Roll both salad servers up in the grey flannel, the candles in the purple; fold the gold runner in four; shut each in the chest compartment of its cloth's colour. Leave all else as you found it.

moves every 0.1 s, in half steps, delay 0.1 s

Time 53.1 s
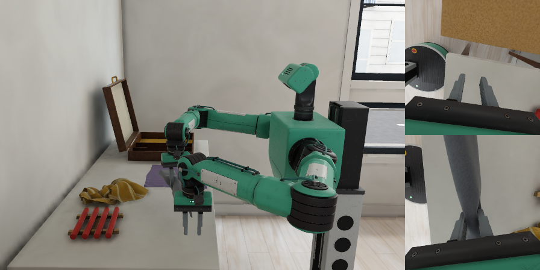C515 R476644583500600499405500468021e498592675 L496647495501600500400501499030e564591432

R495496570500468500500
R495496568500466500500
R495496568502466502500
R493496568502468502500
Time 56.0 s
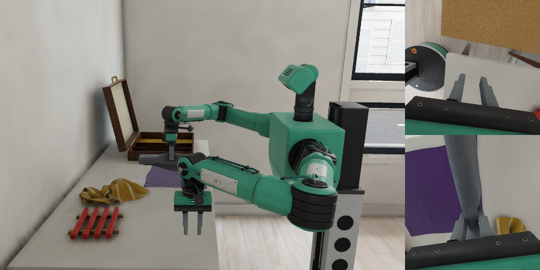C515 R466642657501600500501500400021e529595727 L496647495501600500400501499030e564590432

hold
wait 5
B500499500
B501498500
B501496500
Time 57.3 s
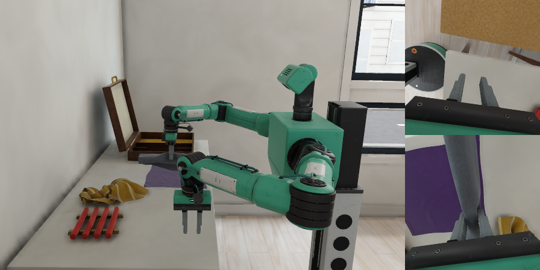C515 R466642659501600500501500400021e528595729 L495647497501600500400501499030e563590434

B502491500
B502490500
B502490500
B502490500
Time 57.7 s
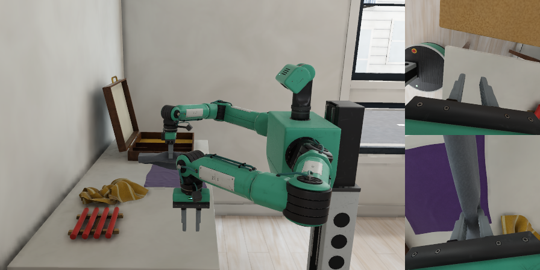C515 R465642663501600500501500400021e527595733 L494647501501600500400501499030e562590438

B502490500
B502491500
B502492500
R502498500 B501493500
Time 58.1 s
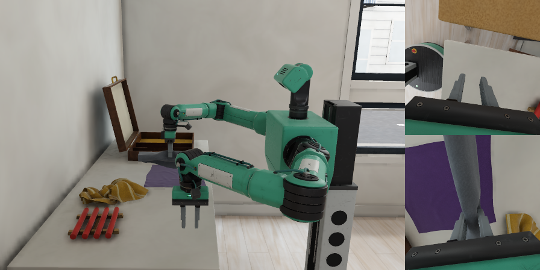C515 R464642668501600500501500400021e526595737 L493647506501600500400501499030e561590442

B501494500
B501496500
B501497500
hold
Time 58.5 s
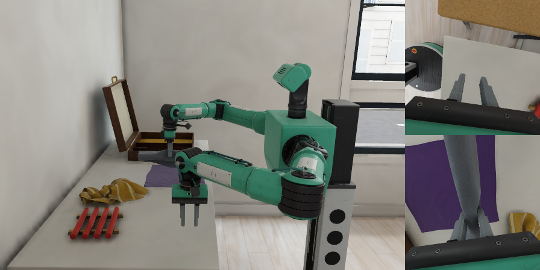C515 R463642670501600500501500400021e526596740 L493647508501600500400501499030e561590445

hold
B500498500
B500496500
B501495500
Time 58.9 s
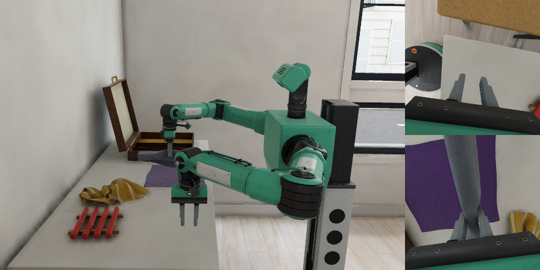C515 R463642671501600500501500400021e526596740 L493647508501600500400501499030e561590445

B502494500
B502493500
B501492500
B502491500
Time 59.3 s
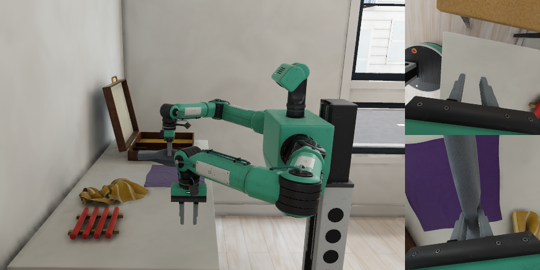C515 R462642673501600500501500400021e525596743 L492647511501600500400501499030e560590448

B502490500
B502490500
B502490500
B502491500
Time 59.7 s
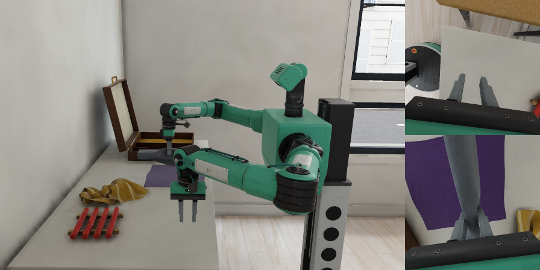C515 R461642678501600500501500400021e524596747 L491647516501600500400501499030e559590452

B502491500
B502492500
B501493500
B501494500
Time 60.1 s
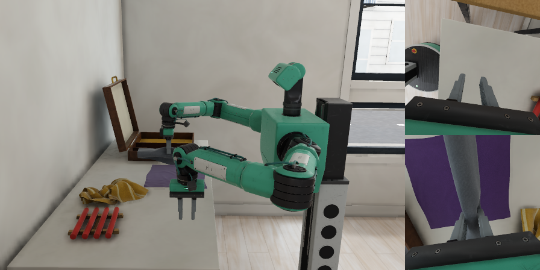C515 R461642682501600500501500400021e523596751 L490647519501600500400501499030e558590456

B501496500
B501498500
hold
B500499500
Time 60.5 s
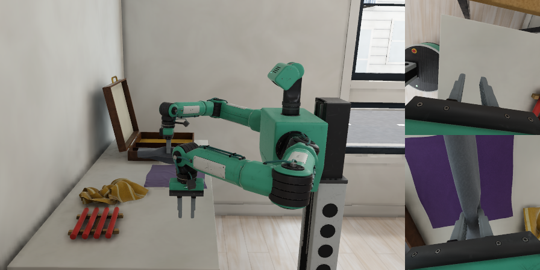C515 R460642684501600500501500400021e523596753 L490647521501600500400501499030e558590458

B500498500
B501496500
B501495500
B501493500
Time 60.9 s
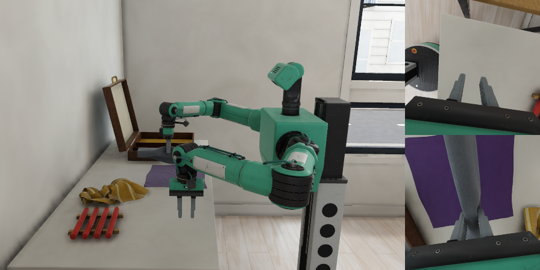C515 R460642684500600500501500400021e523596754 L490647522501600500400501499030e558590459

B502492500
B502491500
B502491500
B502491500
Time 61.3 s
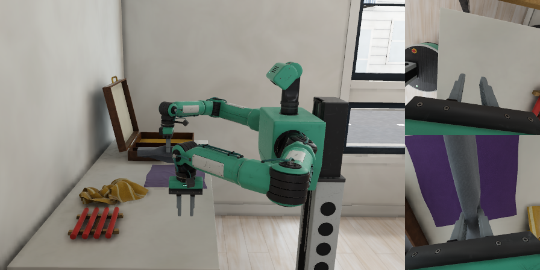C515 R459642688501600500501500400021e522596757 L489647526501600500400501499030e557590462

B502490500
B502490500
B502491500
B502492500
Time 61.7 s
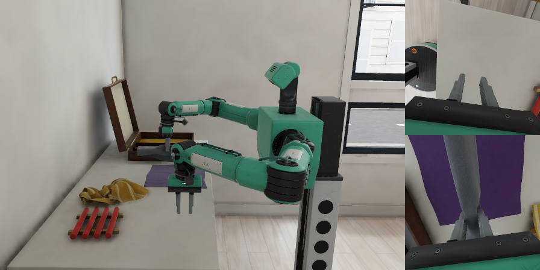C515 R458642692501600500501500400021e521596761 L488647530501600500400501499030e556590467

B501492500
L502498500 B501493500
B501494500
B501496500
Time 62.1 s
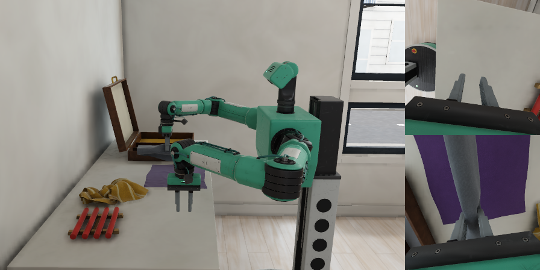C515 R458642695501600500501500400021e520596765 L487647533501600500400501499030e555590470

B501498500
hold
B500499500
B500497500
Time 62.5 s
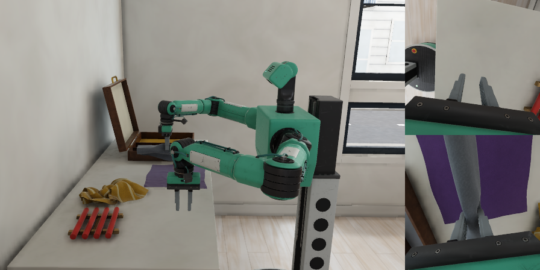C515 R457642697501600500501500400021e520596766 L487647535501600500400501499030e555590471

B501496500
B501495500
B501494500
B502492501
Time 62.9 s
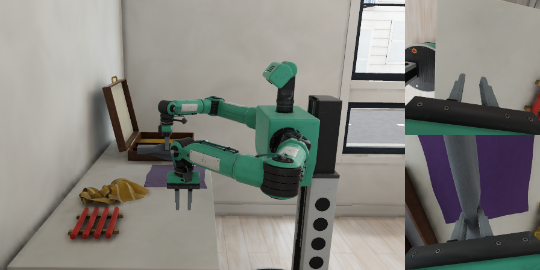C515 R457642698501600500501500400021e520596768 L486647536501600500400501499030e555590473

B502491501
B502491500
B502491499
B502490500
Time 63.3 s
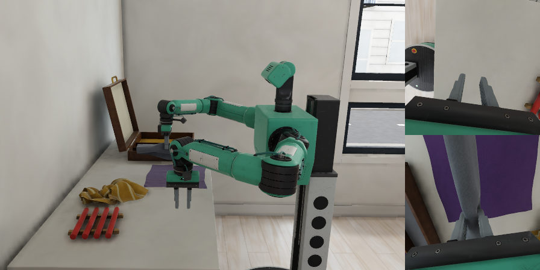C515 R456642702501600500501500400021e519596771 L486647540501600500400501499030e554590476

B502490500
B502490500
B502491500
B502492500
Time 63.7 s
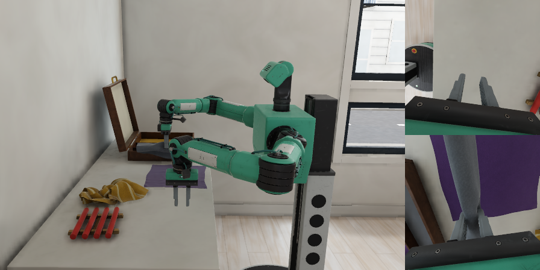C515 R455642706501600500501500400021e518596776 L485647544501600500400501499030e553590481

B501494500
B501495500
B501496500
hold
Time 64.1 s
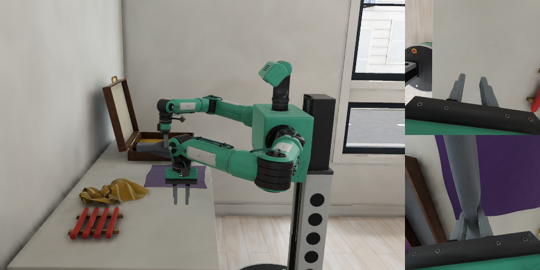C515 R454642709501600500501500400021e517596779 L484647547501600500400501499030e552590484

B500499500
B500499500
B500497500
B501496500
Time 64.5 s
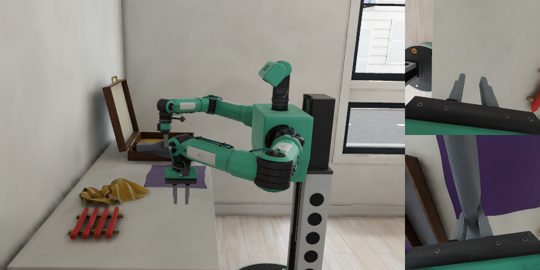C515 R454642710501600500501500400021e517596779 L484647548501600500400501499030e552590485

B502495500
B502493500
B501492500
B501491500
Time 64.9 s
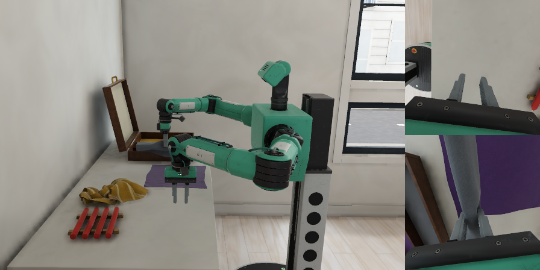C515 R454642712501600500501500400021e516596782 L483647550501600500400501499030e552590487

B502491500
B502491500
B502490500
B502490500
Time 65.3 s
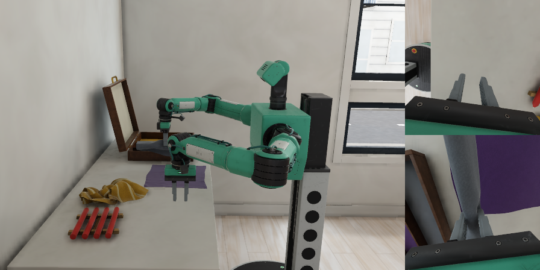C515 R453642716501600500501500400021e516596786 L483647554501600500400501499030e551590491

B502491500
B502492500
B502492500
B501493500
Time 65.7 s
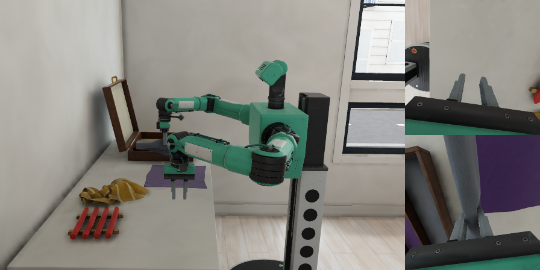C515 R452642720501600500501500400021e515596790 L482647558501600500400501499030e550590495

B501495500
B501497500
B501498500
hold
